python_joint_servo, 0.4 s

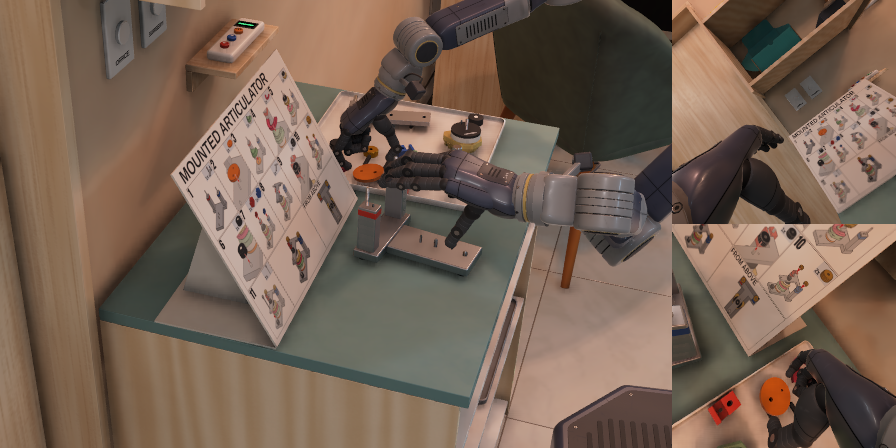R joints 21 73 -96 49 74 -47 19, 652 -121 32, -17 -1 -99, 95 28 -17, 40, tips 15 9 116, 15 84 117, 6 43 74, -10 40 66, -22 39 59. L joints 9 38 50 102 45 -94 -57, 532 386 278, 65 -18 -74, -71 19 -68, 96, tips 15 12 123, 21 -106 124, 4 -106 125, -13 -107 122, -28 -104 102. Torso joints 560. Base. Camera 493 1594 1054, 10 -82 -56, -99 -14 3
right.servo_j([0.360, 1.272, -1.680, 0.860, 1.285, -0.826, 0.330])
right.gripper.move(0.040)
right.move_thumb(0.015, 0.009, 0.116)
right.move_index(0.015, 0.084, 0.117)
right.move_middle(0.006, 0.043, 0.074)
right.move_ring(-0.010, 0.040, 0.066)
right.move_little(-0.022, 0.039, 0.059)
left.servo_j([0.161, 0.671, 0.872, 1.772, 0.794, -1.638, -0.991])
left.gripper.move(0.096)
left.move_thumb(0.015, 0.012, 0.123)
left.move_index(0.021, -0.106, 0.124)
left.move_middle(0.004, -0.106, 0.125)
left.move_ring(-0.013, -0.107, 0.122)
left.move_little(-0.028, -0.104, 0.102)
torso.move(0.560)
base.move(0.000, 0.000, 0.000)

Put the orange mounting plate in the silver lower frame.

right.servo_j([0.344, 1.237, -1.674, 0.818, 1.283, -0.798, 0.301])
right.move_ring(-0.010, 0.040, 0.067)
right.move_little(-0.021, 0.040, 0.059)
